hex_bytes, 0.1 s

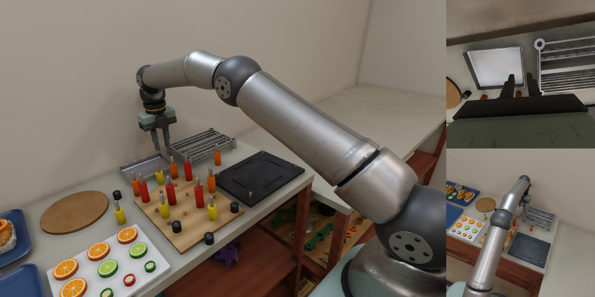R -226 395 784, 0 100 0, 80 0 60, 25. Base. Camera 471, -3 47 88, 100 5 0

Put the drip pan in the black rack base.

8037F5804800800800C4A800800800
